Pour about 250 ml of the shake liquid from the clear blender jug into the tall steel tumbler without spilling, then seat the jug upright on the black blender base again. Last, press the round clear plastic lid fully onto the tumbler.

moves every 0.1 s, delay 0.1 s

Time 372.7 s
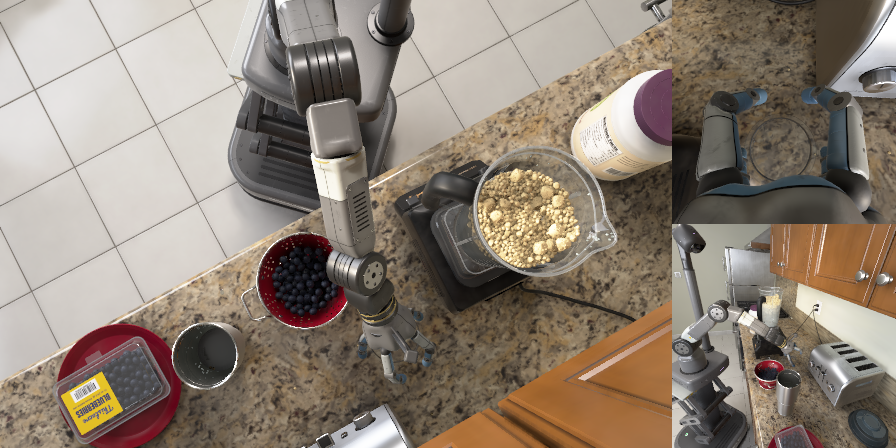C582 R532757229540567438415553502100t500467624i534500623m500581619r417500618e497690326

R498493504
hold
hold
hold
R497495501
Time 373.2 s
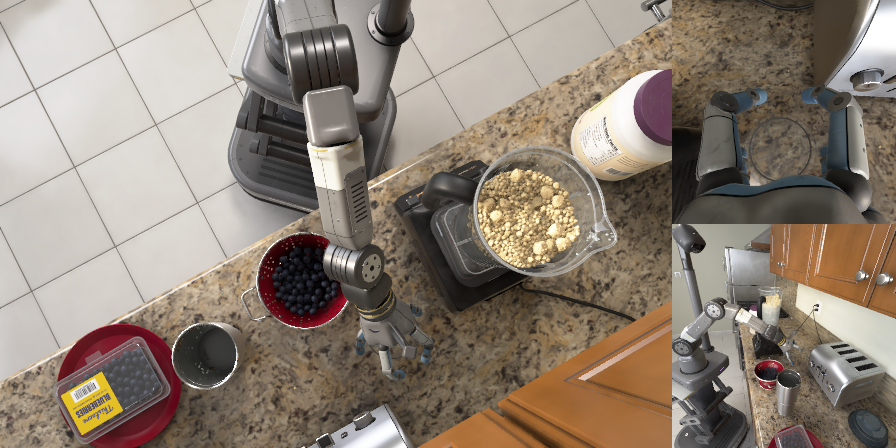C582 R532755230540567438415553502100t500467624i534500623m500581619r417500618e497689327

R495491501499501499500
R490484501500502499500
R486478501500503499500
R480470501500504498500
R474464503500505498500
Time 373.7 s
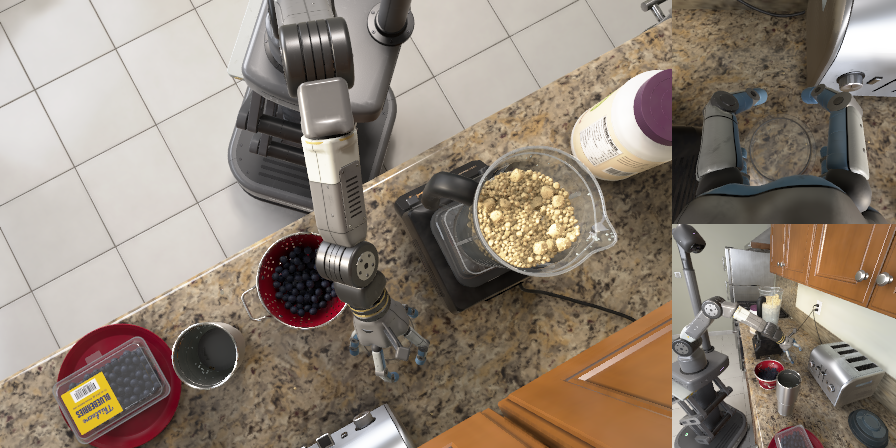C582 R527748230539567436416554505100t500467624i534500623m500581619r417500618e494686330

R467459505501507499500
R463456507501509499500
R460458507501511500500
R457462506502512500500
R455468502502513501500
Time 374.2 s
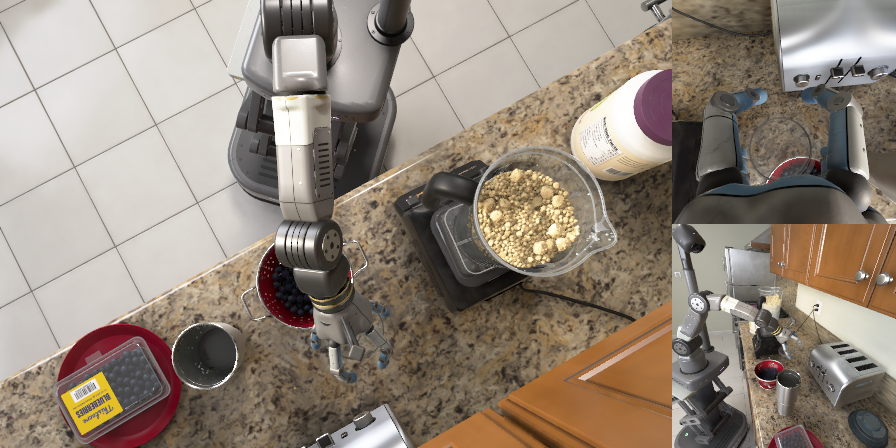C582 R508726232530567432419555519100t500467624i534500623m500581619r417500618e489680340

R453472498501514501500
R452478493501515501500
R450484490501516502500
R447488486500517502500
R446491485499517502500
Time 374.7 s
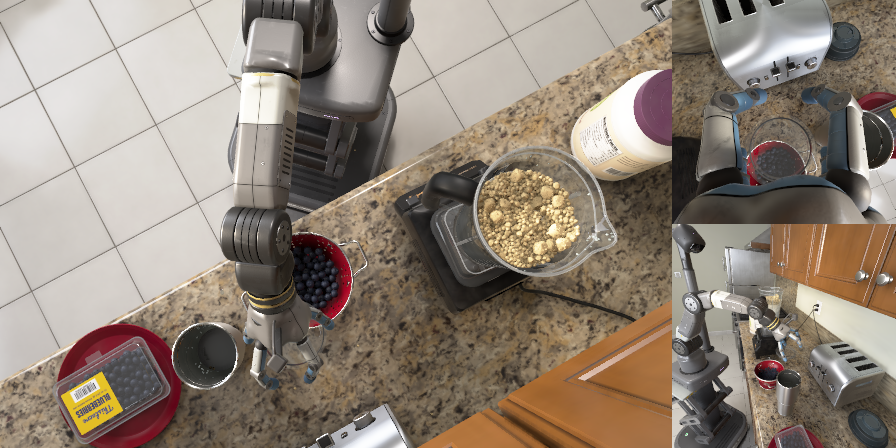C582 R481715229509569429426553542100t500467624i534500623m500581619r417500618e484681337

R449493487499516502500
R454494491499515501500
R462495495498513501500
R470496497498510502500
R480497499499507501500
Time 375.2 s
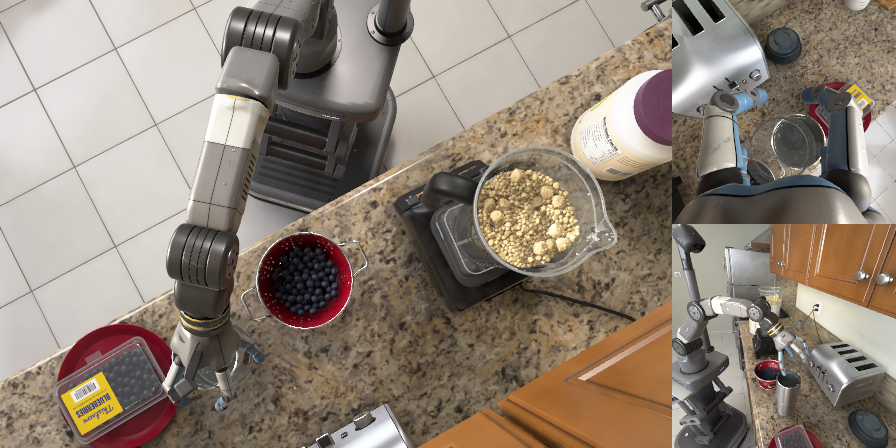C582 R456712224488568428439552560100t500467624i534500623m500581619r417500618e478687330

R488497500500504501500
R494498501
hold
R499499502499500500500
hold
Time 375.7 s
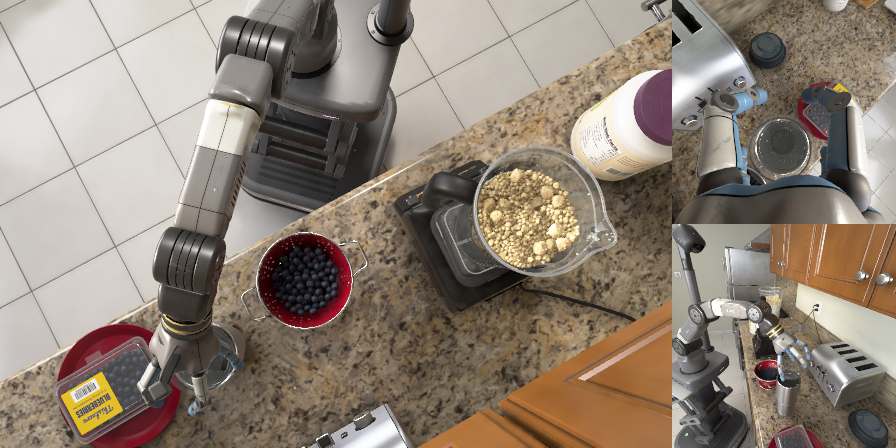C582 R452711223484568429441551563100t500467624i534500623m500581619r417500618e477688329

hold
R500502501
R499507502
R499512502
R498515503
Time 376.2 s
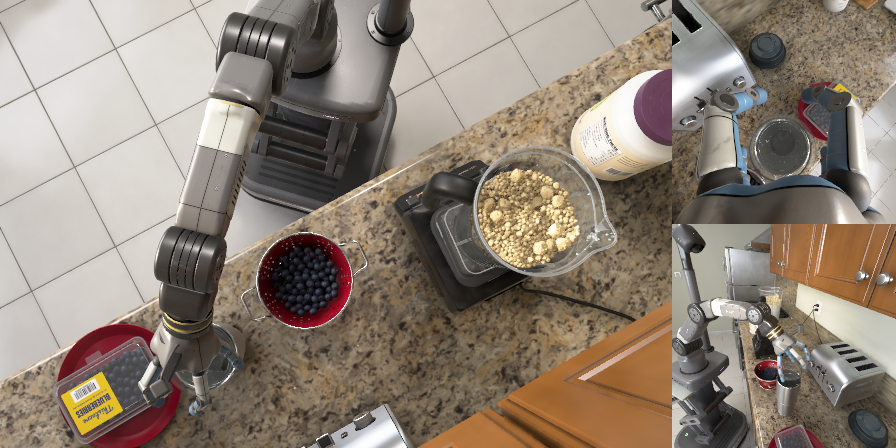C582 R452714223484568428441552562100t500467624i534500623m500581619r417500618e478687330

R499513503
R499509502
R500506501
R500505501
hold
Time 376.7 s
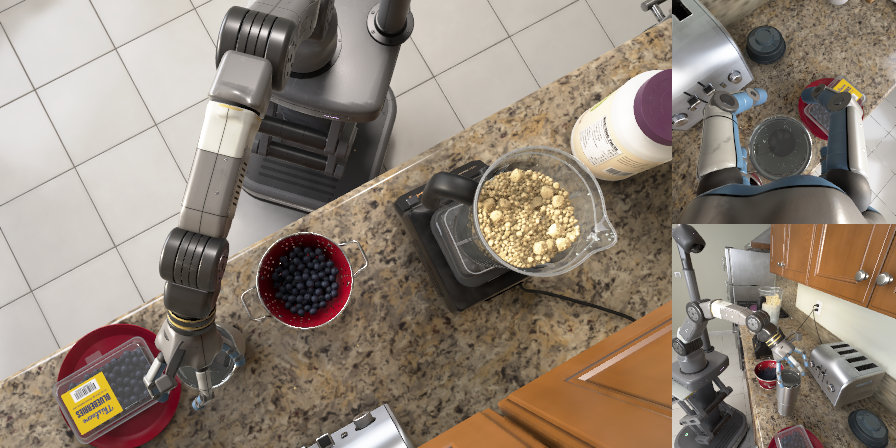C582 R451720224483568428441552562100t500467624i534500623m500581619r417500618e478686331

hold
hold
hold
Rm500506496r494500496
Rm500514490r485500489
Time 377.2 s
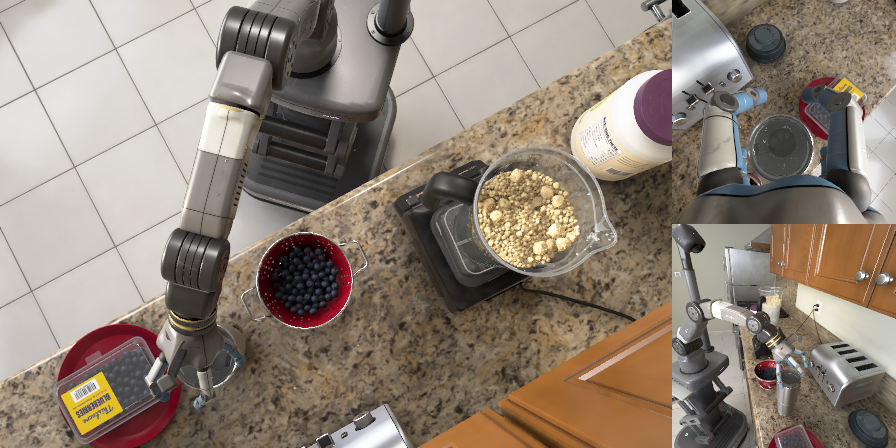C582 R451721224484568428441552562100t500467624i534500623m500581619r417500618e478686331

Rm500516489r484500488
Rr489500491
Rm500505496r498500498
Rm500498501r503500502
Rm500497503r504500504
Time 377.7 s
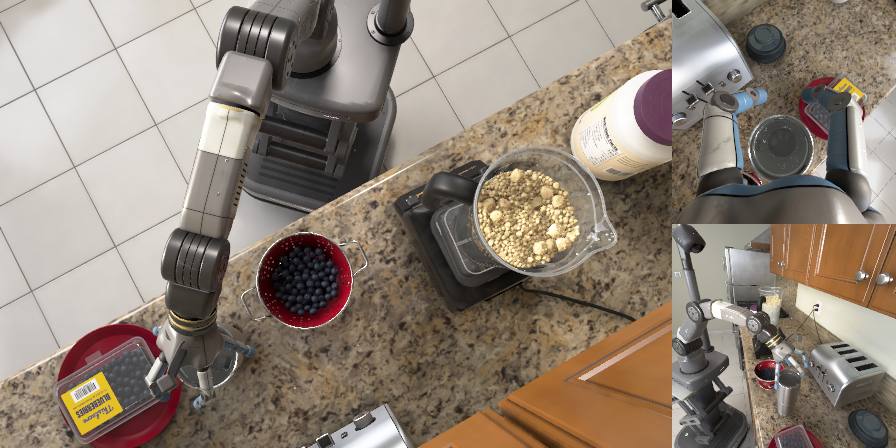C582 R451721224484568428441552562116t500467623i534500623m500597608r403500607e478686331

Rm500497502r503500502
Rt500501499
Rr501500500
Rr496500497
Rr494500495
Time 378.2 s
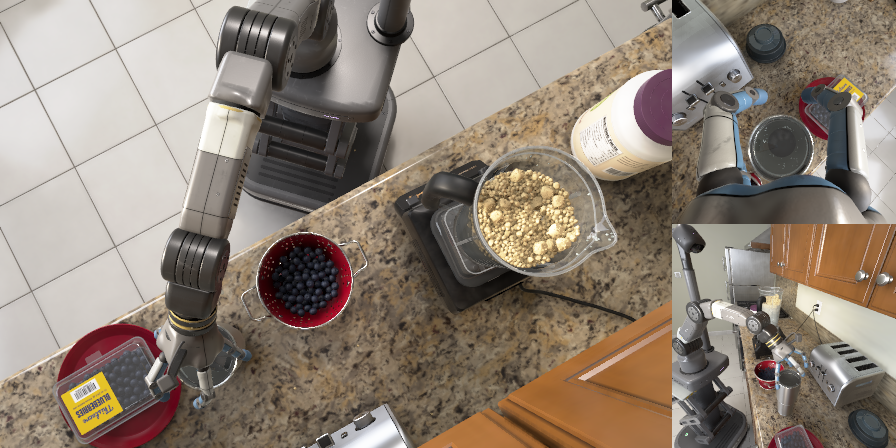C582 R451721224484568428442552562111t500468623i534500623m500593610r409500613e478686331

hold
R499496502r497500497
R499492502r500500499
R500489502502500499500r502500501
R500489502504500499500r502500501
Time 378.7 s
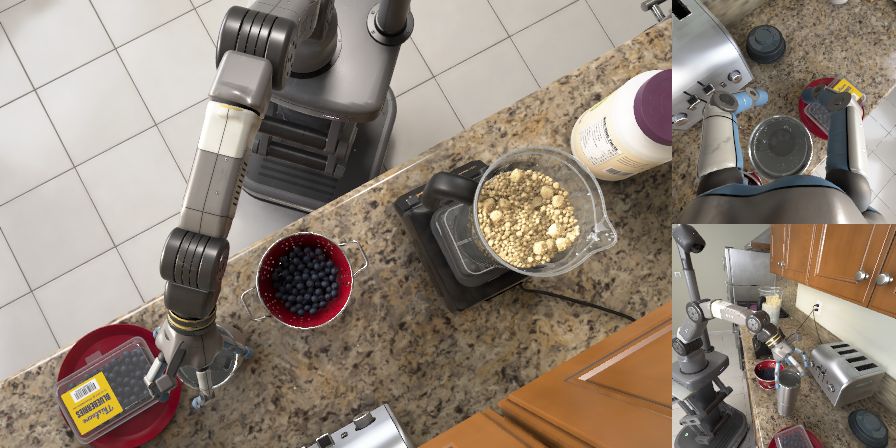C582 R451719224484568428441552562112t500468622i534500623m500593610r404500609e478686331

R501492503506501499500
R501498504508501498500r501500501
R501503504509501498500
R501506504509501498500
R501505504507501498500
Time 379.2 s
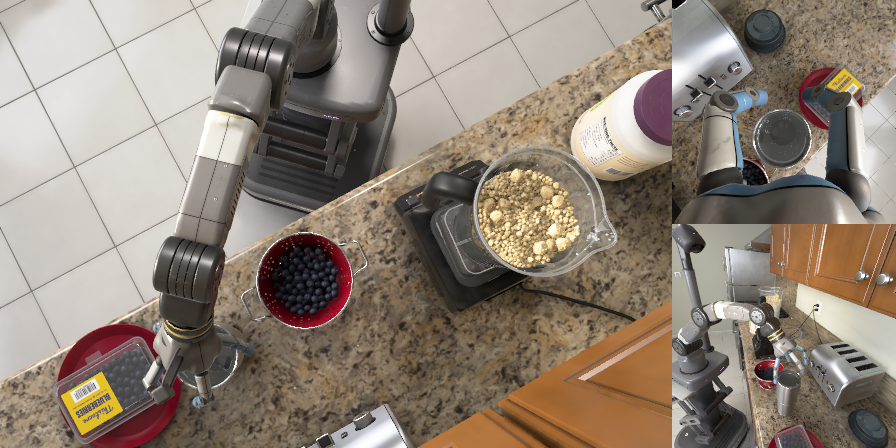C582 R452718225485578439444544570112t500468622i534500623m500593610r406500610e476693323

R500502504505500499500
R500500503
hold
hold
Rm500495505r505500504
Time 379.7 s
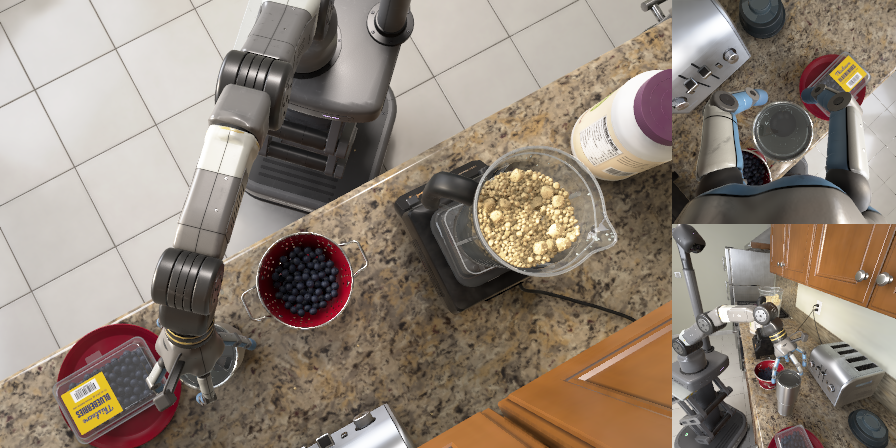C582 R453720226486581444444541572112t500468622i534500623m500593610r407500610e476696321

Rm500486510r516500511
Rm500480512r518500511
Rm500482510r519500510
Rm500486506r514500506
Rm500489504r511500504
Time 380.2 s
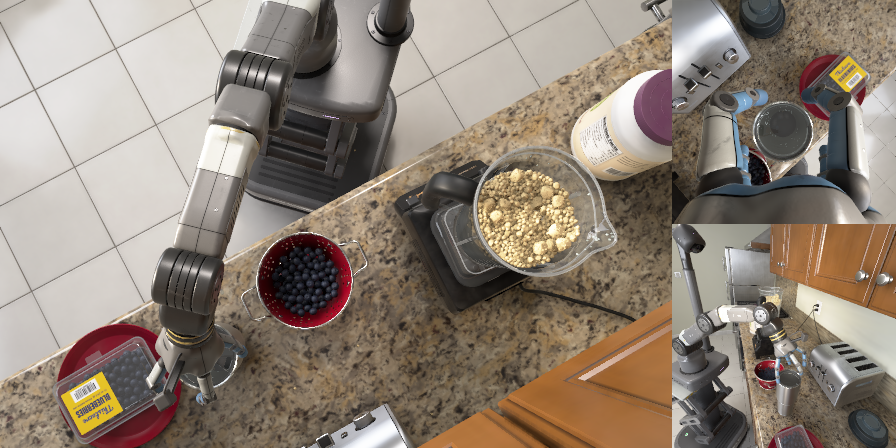C582 R453720226486581444444541572093t500468622i534500623m500575622r426500622e476696321

Rt500499501m500492502r509500502
Rm500493501r507500501
Rm500494500r506500500
Rm500494500r506500500
Rm500494500r506500500
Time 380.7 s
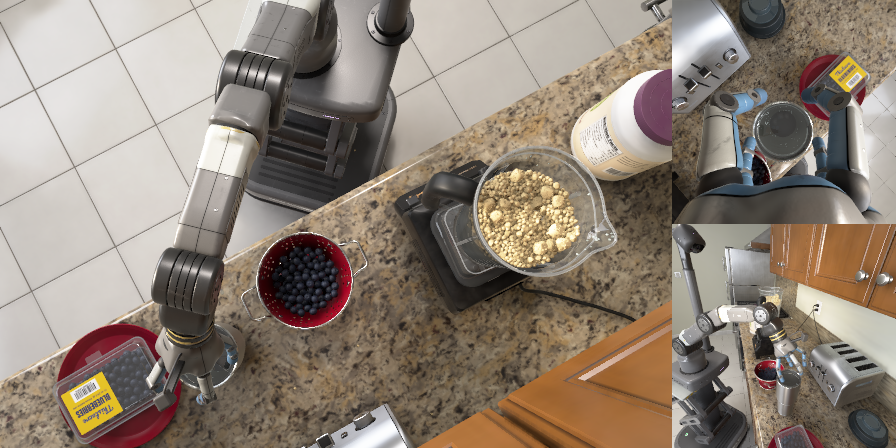C582 R453720226486581444444541572082t500467624i534500623m500562625r438500625e476696321

Rm500493500r507500500
Rm500493499r507500499
Rm500494499r506500499
Rm500494499r506500499
Rm500495499r505500499
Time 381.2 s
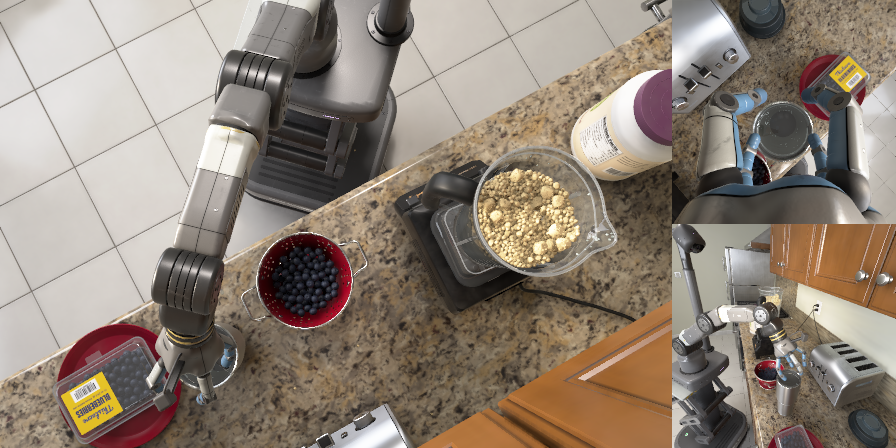C582 R453720226486581444444541572072t500467624i534500623m500552624r448500624e476696321

Rr503500499
hold
R499501501
R499505501
R499507501
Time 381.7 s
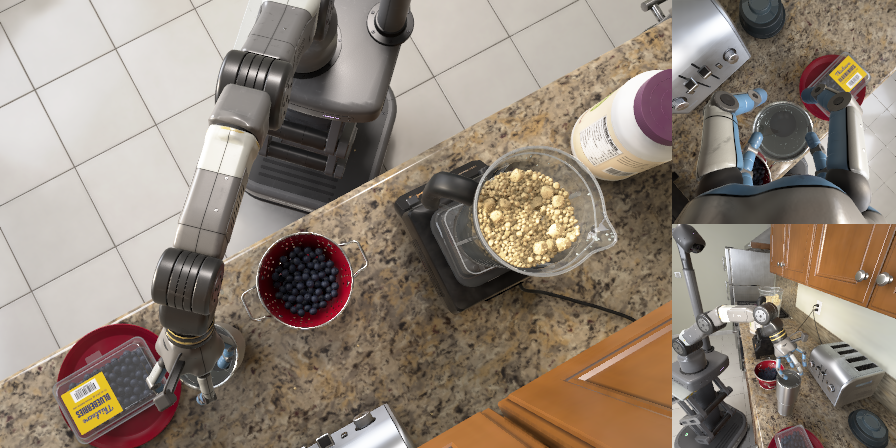C582 R453720226486581444444541572068t500467624i534500623m500548623r452500623e476696321

R499507500
R499507500
R499507501
R499505502
R499504502
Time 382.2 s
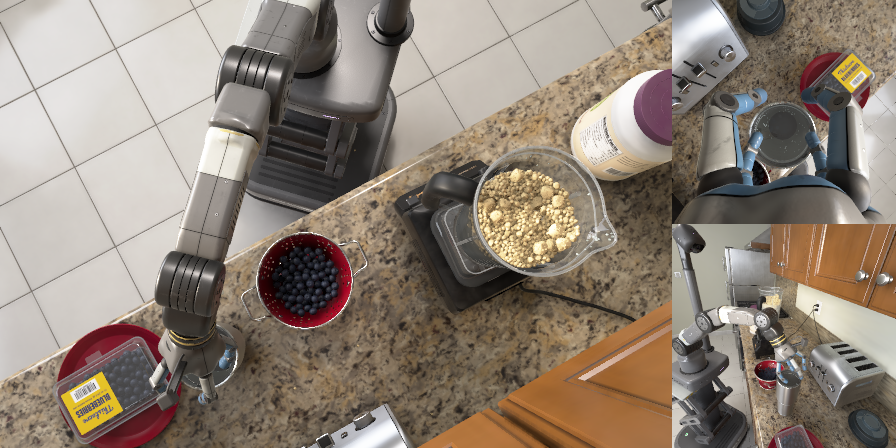C582 R452725225486581444445541573068t500467624i534500623m500548623r452500623e476694322

R499504501
R499504501
R499504502
R499505502m500502500
R499506501
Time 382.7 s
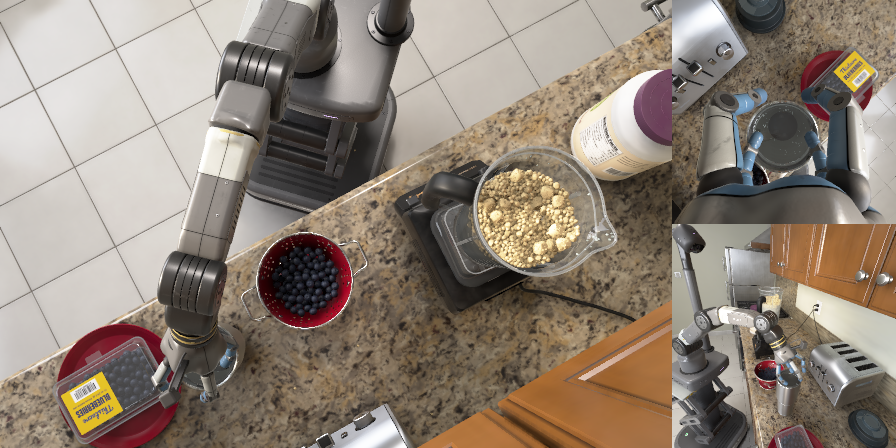C582 R453727225486581443445541572067t500467624i534500623m500547623r453500623e476694323

R499508501m500503500r498500501
Rm500505500r497500501
Rm500506500r496500502
Rm500508500r494500502
Rm500510500r492500501
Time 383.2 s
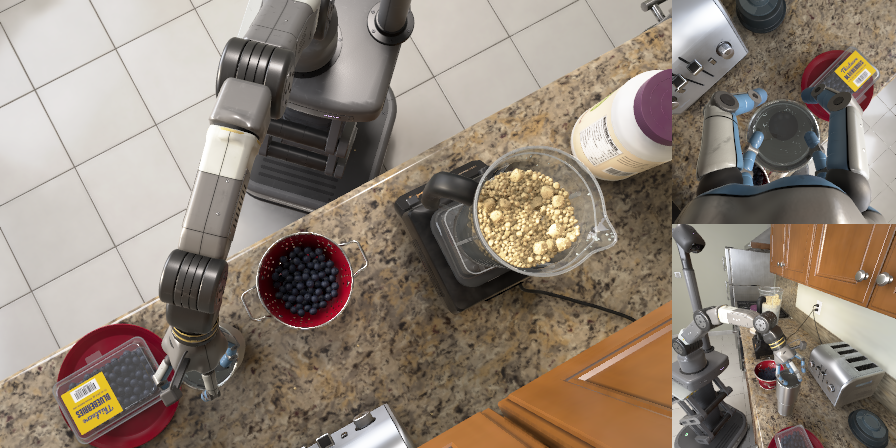C582 R453727226486581443445541572066t500467624i534500623m500546623r454500623e476693323

hold
R498508500
R498509500
R498511500
R498512499m500502500r496500499
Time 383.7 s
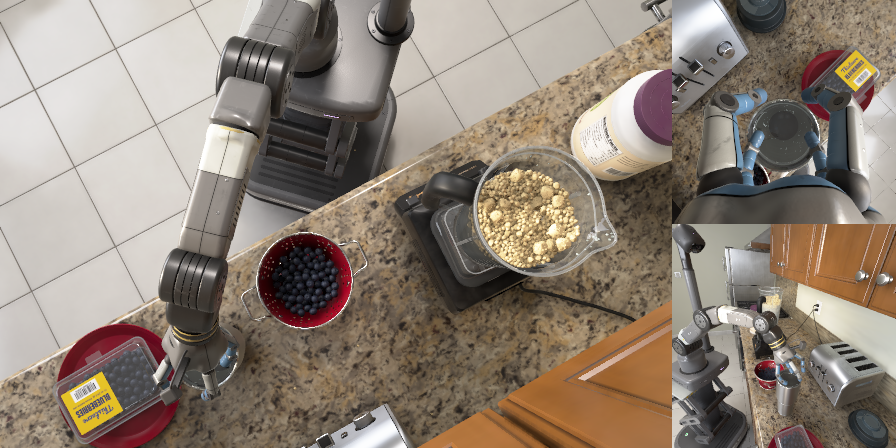C582 R453727226486581443445542572066t500467624i534500623m500547623r454500624e476693323

Rm500504501r494500499
Rm500505501r491500499
R498511499m500507502r489500500
Rm500509502r486500500
hold
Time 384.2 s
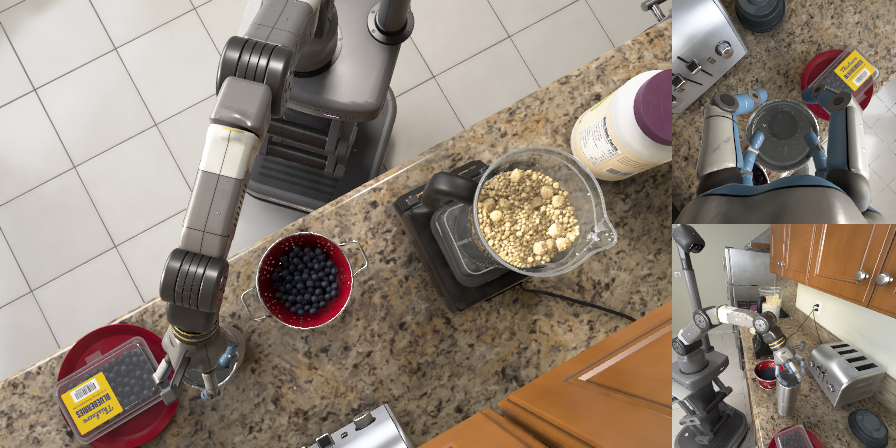C582 R453727226486581443445541572065t500467624i534500623m500545623r455500622e477693323

R498508499
R498505498
R498499498
R499491499m500504499r498500501
R499485500m500504498
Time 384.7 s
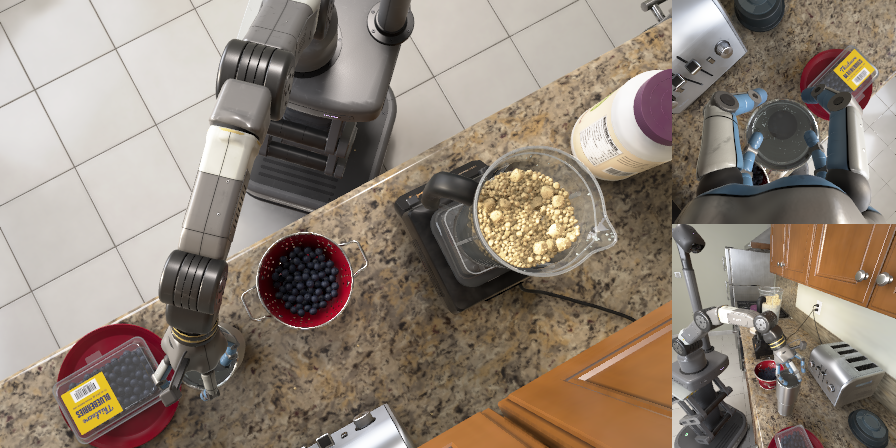C582 R453727226486582444445540573067t500467624i534500623m500547625r449500623e476695322

R499480501499500500500m500503497r505500501
R499484502m500500499r503500500
R499489501m500499500
R499494501m500498501
hold
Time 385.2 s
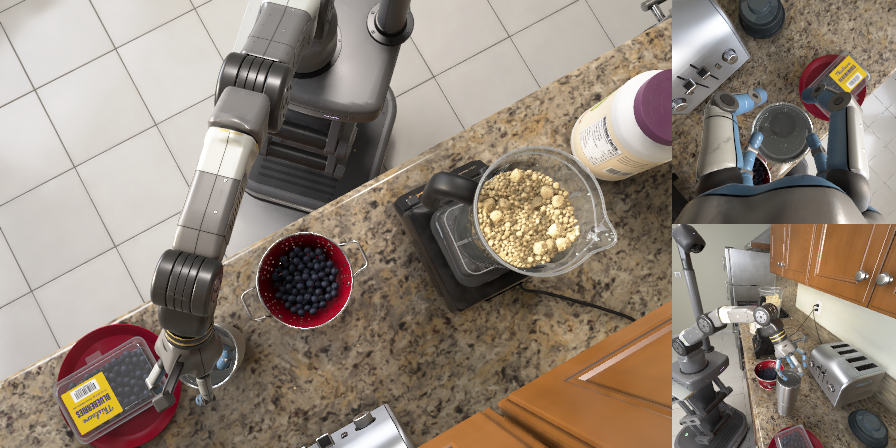C582 R452720225486581444445541573069t500467624i534500623m500549622r452500623e476698319

hold
hold
R500497504t500491500i509500500m500494500r505500500
R501494508t500479500i521500500m500506500r493500500
R503489514t500469500i531500500m500519500r481500500
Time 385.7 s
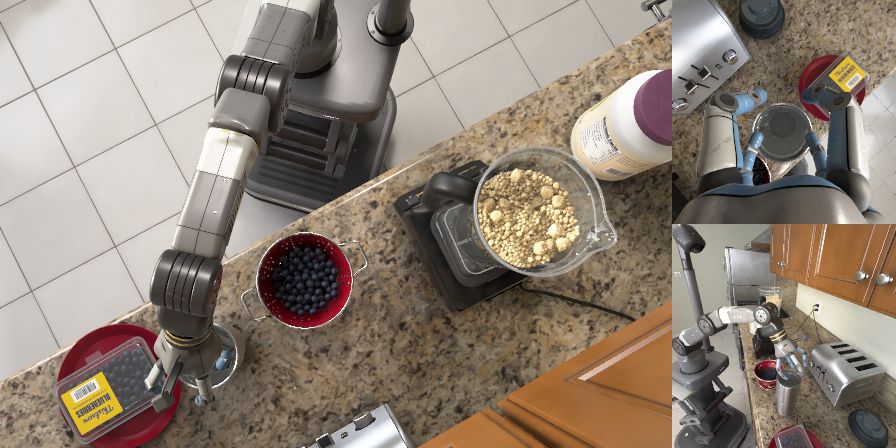C582 R452719226486581444445541573070t500463624i537500624m500546623r454500623e476696321

R504485520t500471500i532500499m500526500r474500500
R505481526
R505479529t500490499
R505480528
R504483523
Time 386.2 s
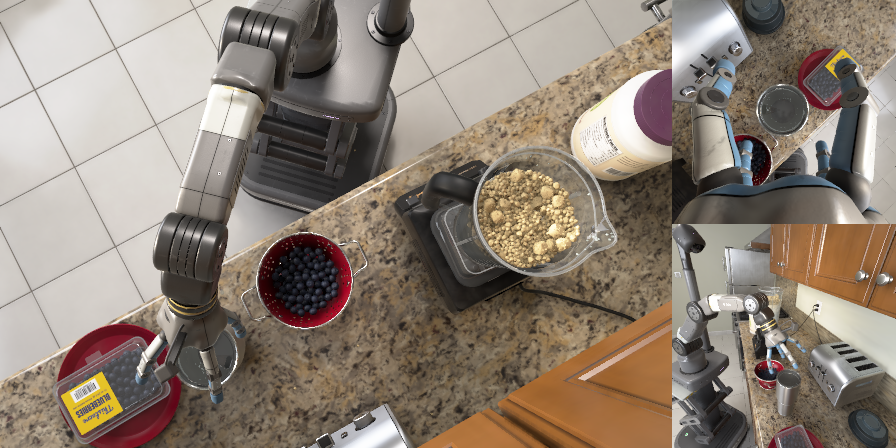C582 R455710238486581443445541572126t500428624i572500623m500572623r428500623e479683335

R503489516
R501493510
R500496505
hold
hold
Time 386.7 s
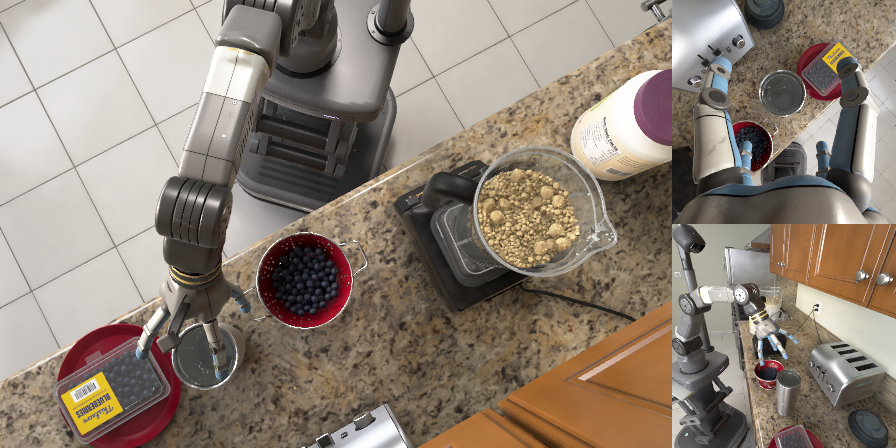C582 R457706244486581443445541573126t500427623i573500623m500573623r427500623e480680339

hold
hold
hold
hold
hold
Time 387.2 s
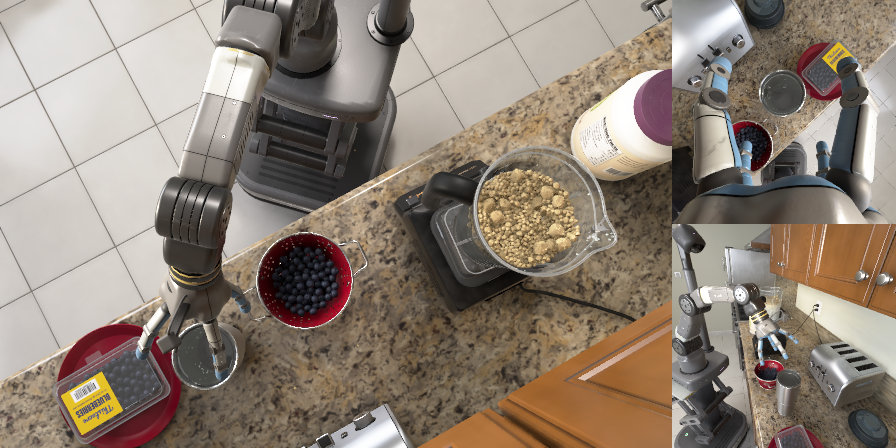C582 R457706244486581444445541573126t500427623i573500623m500573623r427500623e480680339

hold
hold
hold
hold
hold
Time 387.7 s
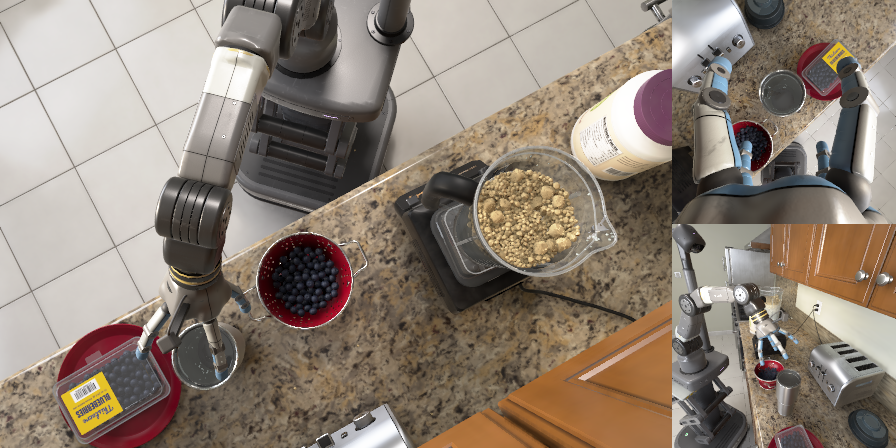C582 R457706243486581444445541573126t500427623i573500623m500573623r427500623e480680339

hold
hold
hold
hold
hold
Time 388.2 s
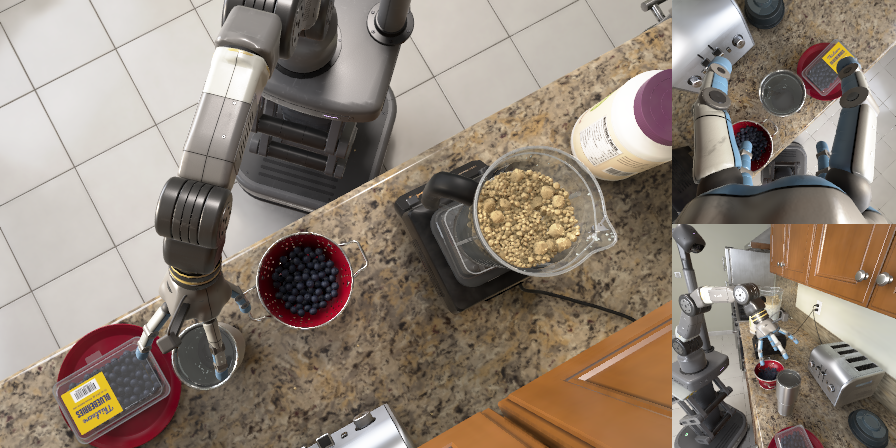C582 R457706243486581444445541573126t500427623i573500623m500573623r427500623e480680339

done
